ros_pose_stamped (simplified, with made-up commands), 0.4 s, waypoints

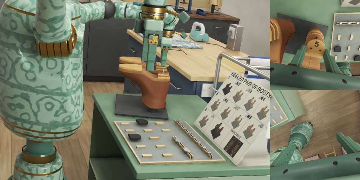R 319 -352 432, 0 0 -100, 0 -100 0, 110. L 496 445 254, -1 0 -100, -5 -100 0, 46. Base. Camera 160 -1557 702, 11 95 -28, 99 -8 10
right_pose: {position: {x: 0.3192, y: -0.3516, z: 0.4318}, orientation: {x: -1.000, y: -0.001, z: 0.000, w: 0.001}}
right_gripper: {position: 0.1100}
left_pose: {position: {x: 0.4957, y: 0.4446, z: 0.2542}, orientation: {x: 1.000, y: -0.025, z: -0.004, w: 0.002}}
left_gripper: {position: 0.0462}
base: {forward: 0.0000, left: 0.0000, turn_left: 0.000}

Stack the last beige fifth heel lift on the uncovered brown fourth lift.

right_pose: {position: {x: 0.3190, y: -0.3519, z: 0.4318}, orientation: {x: -1.000, y: -0.001, z: 0.000, w: 0.000}}
left_pose: {position: {x: 0.4959, y: 0.4474, z: 0.2426}, orientation: {x: 1.000, y: -0.030, z: -0.003, w: -0.001}}
left_gripper: {position: 0.0362}
base: {forward: 0.0000, left: -0.0001, turn_left: 0.000}
